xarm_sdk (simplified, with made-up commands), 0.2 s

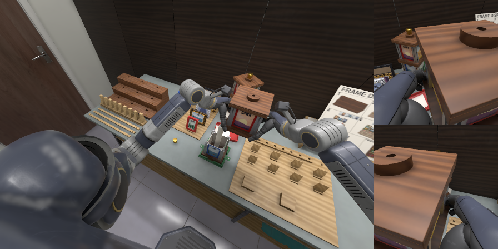R 566 -5 332, -2 57 -82, 100 2 -1, 96, tips 15 -20 118, 20 114 118, 4 115 120, -13 113 118, -29 110 98. L 565 91 329, -1 -58 -82, -100 0 1, 96, tips 15 20 118, 21 -116 117, 3 -116 120, -12 -113 118, -28 -108 100. Base. Head 30 48. Camera 104 39 779, 57 33 -75, 50 -87 0
right.set_servo_cartesian([566.1, -5.3, 331.6, -179.2, -34.8, 90.5])
right.set_gripper_position(850)
right.move_thumb(14.9, -19.9, 118.3)
right.move_index(20.4, 114.4, 117.7)
right.move_middle(3.8, 115.4, 119.6)
right.move_ring(-12.6, 113.1, 118.0)
right.move_little(-28.6, 109.8, 97.9)
left.set_servo_cartesian([564.8, 91.2, 329.1, 179.1, -35.3, -89.6])
left.set_gripper_position(850)
left.move_thumb(15.3, 19.8, 118.4)
left.move_index(20.5, -116.3, 117.1)
left.move_middle(3.4, -115.8, 119.9)
left.move_ring(-12.3, -112.8, 118.1)
left.move_little(-27.8, -108.4, 99.5)
base.move(0.0, 0.0, 0.0)
head.move(30.1, 48.4)

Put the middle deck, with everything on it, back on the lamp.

right.set_servo_cartesian([574.3, 37.2, 333.9, -179.3, -34.9, 90.7])
right.move_thumb(14.4, 4.4, 124.3)
right.move_index(18.9, 96.1, 123.2)
right.move_middle(6.1, 100.5, 122.3)
right.move_ring(-12.7, 112.9, 118.1)
left.set_servo_cartesian([573.9, 134.3, 330.3, 179.6, -35.0, -90.4])
left.set_gripper_position(846)
left.move_thumb(14.1, -4.8, 124.6)
left.move_index(19.8, -92.4, 124.0)
left.move_middle(5.3, -102.4, 122.5)
left.move_ring(-12.3, -112.8, 118.2)
left.move_little(-28.6, -109.8, 98.1)
base.move(0.0, 0.1, 0.0)
